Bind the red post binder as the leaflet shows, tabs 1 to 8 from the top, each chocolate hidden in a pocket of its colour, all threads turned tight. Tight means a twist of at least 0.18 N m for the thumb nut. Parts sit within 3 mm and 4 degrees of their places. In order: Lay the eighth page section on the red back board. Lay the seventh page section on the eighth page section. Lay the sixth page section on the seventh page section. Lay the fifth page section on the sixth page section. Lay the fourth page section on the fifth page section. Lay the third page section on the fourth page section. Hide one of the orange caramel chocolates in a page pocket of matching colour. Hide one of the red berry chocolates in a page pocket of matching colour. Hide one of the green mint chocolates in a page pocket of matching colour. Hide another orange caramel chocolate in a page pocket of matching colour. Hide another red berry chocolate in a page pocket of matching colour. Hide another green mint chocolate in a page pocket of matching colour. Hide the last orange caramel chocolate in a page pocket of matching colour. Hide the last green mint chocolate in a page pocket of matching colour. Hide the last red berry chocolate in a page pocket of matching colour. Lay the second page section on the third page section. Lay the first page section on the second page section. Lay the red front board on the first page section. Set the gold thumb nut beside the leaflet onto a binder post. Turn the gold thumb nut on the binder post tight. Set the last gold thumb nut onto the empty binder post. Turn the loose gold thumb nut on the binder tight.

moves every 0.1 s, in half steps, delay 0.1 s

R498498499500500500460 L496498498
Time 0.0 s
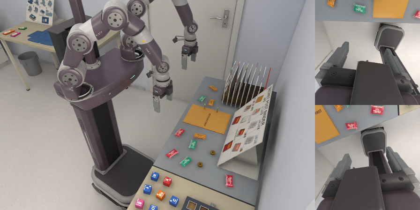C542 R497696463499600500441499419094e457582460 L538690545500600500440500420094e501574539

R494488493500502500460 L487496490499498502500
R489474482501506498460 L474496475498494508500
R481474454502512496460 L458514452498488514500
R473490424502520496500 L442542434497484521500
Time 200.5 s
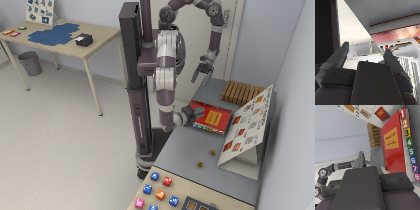C542 R549714474583520553489598481017e500637437 L556731551454564439562474426094e575625589

R496442498
R498468499
R499488502
hold
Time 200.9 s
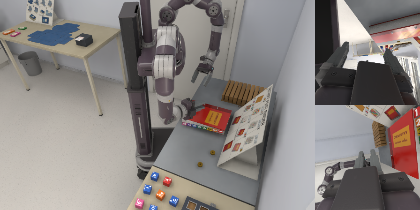C542 R549704473583519553489598481017e500624438 L556731551454564439562474426094e575625589

hold
hold
hold
L507484519503500497500
L517470539506500496500
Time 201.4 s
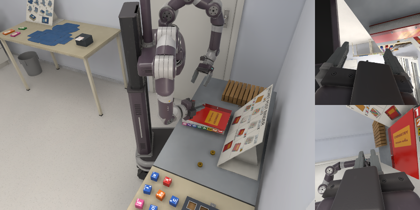C542 R549704473583519553490598481017e500625438 L556731551454564439562474426094e575625589

L532474570510500492500
L546484596516498490500
L553494610518498489500
L554500613521498488500
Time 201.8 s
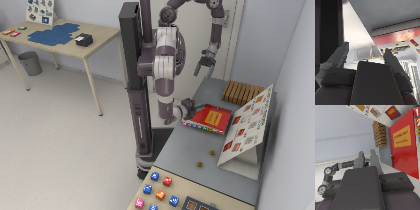C542 R549704473583518553490598482017e500625438 L563725565459572444561476425094e576616599

L557502614522498486500
L557500616522498486500
L557500616521500488500
L557498616521500488500
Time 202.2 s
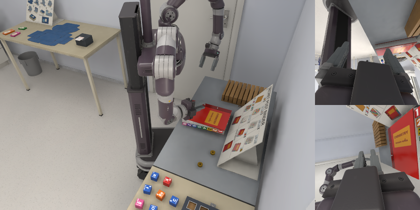C542 R549704473583519553490598481017e500625438 L575726590468583454561481423094e576611614

L557498616522498486500
L557498616522498486500
R499498502 L558496619522498486500
L556496618522498486500
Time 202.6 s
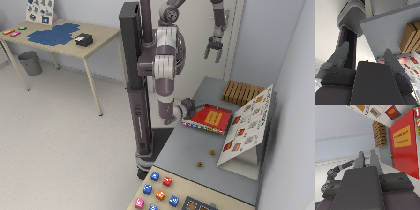C542 R549704473583519553490598481017e500625438 L588725615477591467560486421094e575609626

L556496618522498486500
L557496616521498488500
L557498616521498488500
L556498618522498486500
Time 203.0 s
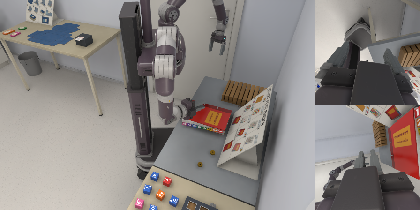C542 R549704473583519553490598481017e500625438 L600724640487597480560492421094e574611635

L556496614522498486500
L551496605521498488500
L539496584516498490500
L528496559512500492500
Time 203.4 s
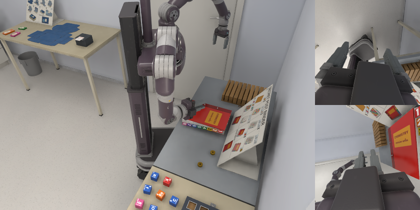C542 R549704473583519553490598481017e500625438 L612724664496600495561498421094e574616643

L514496531507500494500
L504498511
hold
hold
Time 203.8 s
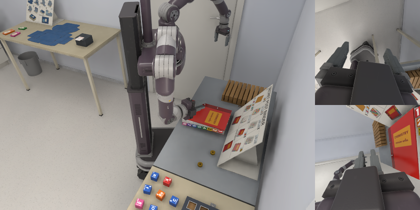C542 R549704473583519553490598481017e500625438 L616723672500600500561500421094e574619645

hold
B499497496
B497492488
B494486479
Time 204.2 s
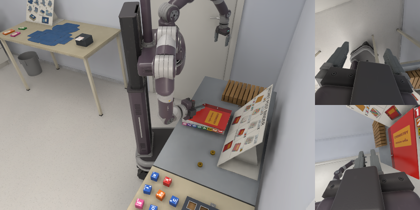C542 R549704473583519553490598481017e499625437 L616724672500600500561500421094e574619644

B492480470
B490474462
B487469455
B485465448
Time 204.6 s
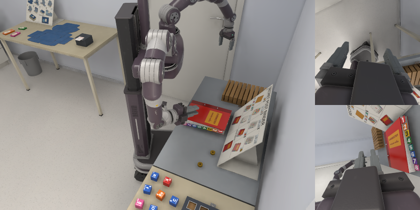C542 R537704460587519545488598482017e485625429 L622724652500600500554500416094e578618629

B483460440
B482457435
B480454431
B478452428
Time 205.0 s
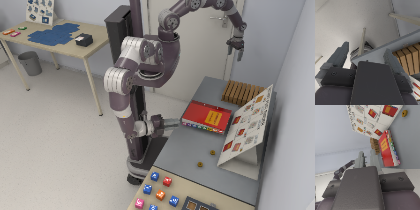C542 R510704438594519529485598485017e453625417 L628724611500600500538500407094e580618596

B477450424
B476448421
B476447419
B476447420
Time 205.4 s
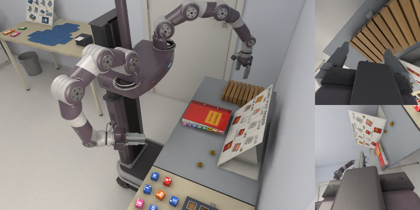C542 R470704416598519506482598489017e410625409 L625724558500600500515500401094e575618554

B476447420
B477448422
B478450425
B479453429
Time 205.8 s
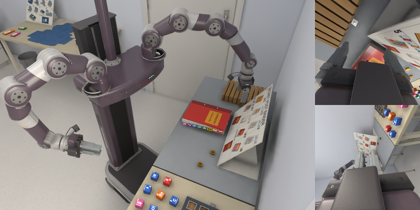C542 R423704404597519482480598493017e363625412 L608723503500600500491500400094e559618512

B480456433
B482459437
B484462444
B486467451
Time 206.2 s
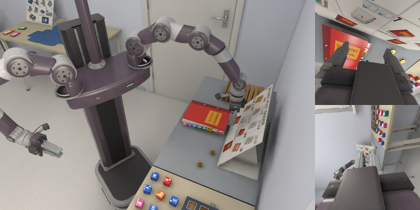C542 R382704403591519462479598498017e325625423 L583723462500600500470500405094e537619481

B488472458
B490477465
B493482474
B496489483
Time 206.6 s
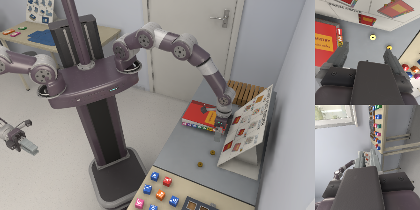C542 R356704407585519451479598501017e302625435 L563723438500600500458500409094e520619463

B498494491
hold
hold
hold
